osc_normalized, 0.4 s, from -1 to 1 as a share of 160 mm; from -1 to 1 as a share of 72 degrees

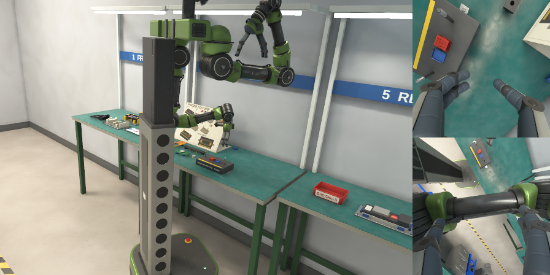R 267 -214 1504, 0 0 -100, 100 0 0, 126, tips 0 -75 146, 12 74 147, -12 74 147. L 389 153 928, -1 0 -100, 65 76 -1, 41, tips 0 30 145, 12 -28 147, -12 -29 146. Base. Camera -536 -1426 1572, 42 85 -32, 90 -42 6

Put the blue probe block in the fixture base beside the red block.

[-0.002, 0.002, 0.001, 0.000, 0.000, 0.000, -1.00, 0.000, 0.000, 0.000, 0.000, 0.000, 0.000, 0.000, 0.000, 0.000, 0.532, 0.411, -0.144, 0.001, -0.002, 0.321, 0.34, 0.000, 0.000, 0.000, 0.000, 0.000, 0.000, 0.000, 0.000, 0.000, 0.000, 0.000, 0.000]
